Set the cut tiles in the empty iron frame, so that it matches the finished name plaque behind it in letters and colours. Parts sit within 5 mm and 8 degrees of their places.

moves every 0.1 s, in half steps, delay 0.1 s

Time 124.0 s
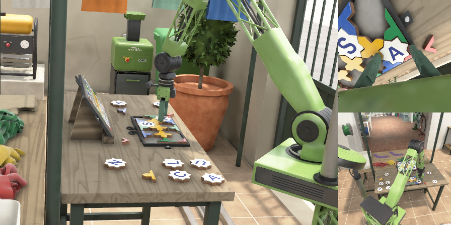C517 R508669785500600500518500598074e551502755

R503476517500510500500
R505496537500520500500
R506506555500530500500
R510506565500540500460
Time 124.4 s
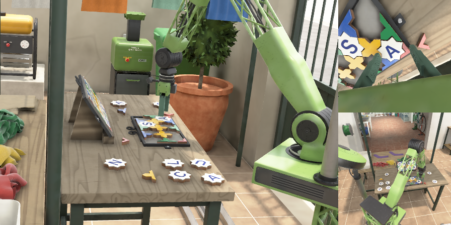C517 R508665789500600500526500597074e554501756

R510512568500544500460
R507516565500544500460
R506516550500534500460
R504512533500524500472
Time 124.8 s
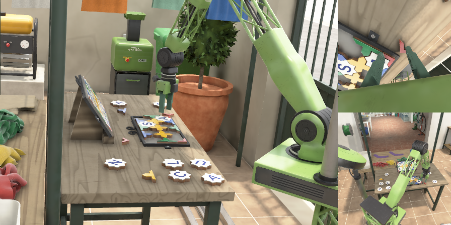C517 R510668805500600500557500582040e555506767

R504506516501514499500
R500504506
R499500501
hold
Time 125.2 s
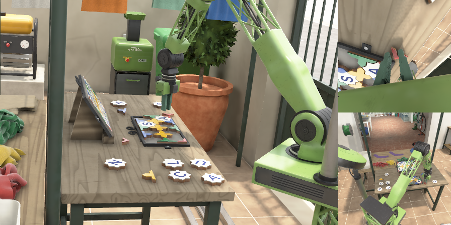C517 R511670808500600500564500577019e555507769

hold
hold
hold
R500516497
R500530497
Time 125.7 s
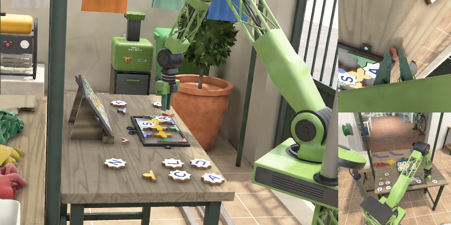C517 R511670808500600500564500577019e555507769

R500530500
R501520499500500500481
R501512499
hold
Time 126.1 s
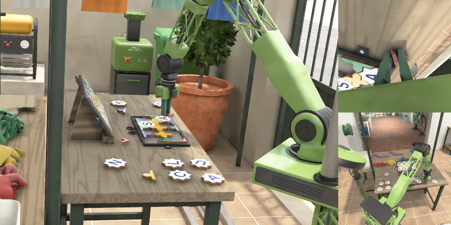C517 R511675807500600500564500577014e552510771

R500502500
hold
hold
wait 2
R500482500
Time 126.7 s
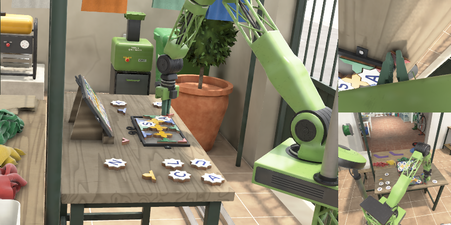C517 R511676808500600500564500577009e552511771

R499464499499502501500
R496464496500514500500
R489478494500528500500
R480484488500544500500
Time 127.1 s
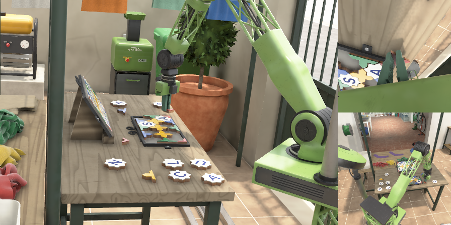C517 R510670807500600500570500572009e554507769

R478482485500558500500
R471486481500566500500
R468492478500572500500
R466494477500574500500
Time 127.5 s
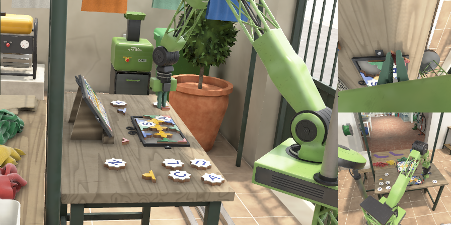C517 R505667803500600500594500534009e553506765

R466496477500574500500
R466498477500574500500
R466500477501574501500
R466502477501574501500
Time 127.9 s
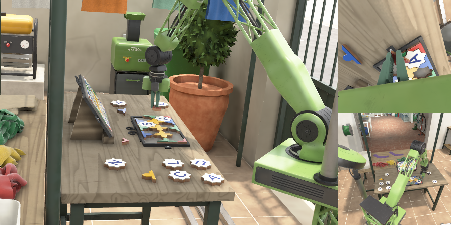C517 R497666798500600500597500478009e549506761

R466502477499572501500
R466502477499572501500
R466502477500574500500
R466504477500572500500
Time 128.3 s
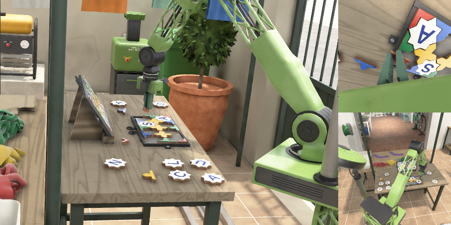C517 R490666793500600500571500429009e545507757

R471504481500570500500
R476502484500558500500
R480502488500542500500
R489502494500526500500
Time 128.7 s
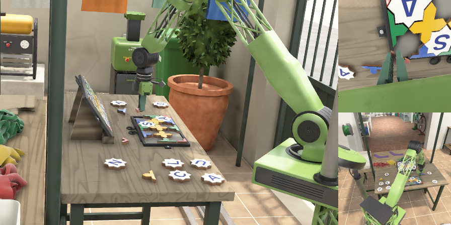C517 R484667789500600500530500405009e541509754

R496502496500512500500
R499502499500504500500
hold
R500500500
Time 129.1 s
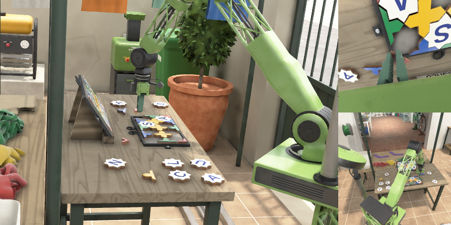C517 R483667788500600500521500402009e540510753

hold
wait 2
R500512500
R500524500
R500530500
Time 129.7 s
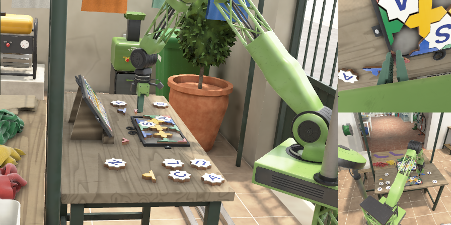C517 R483670788500600500521500402009e538511754

R501528499
R500518500
R500510500
R500504500
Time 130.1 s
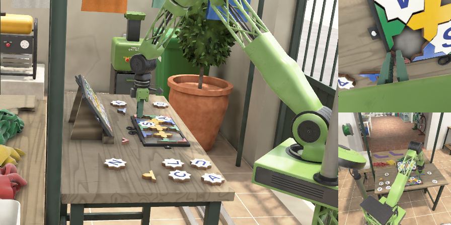C517 R483674788500600500521500402009e536514756

hold
hold
hold
R500500500500500500510
R500500500500500500507
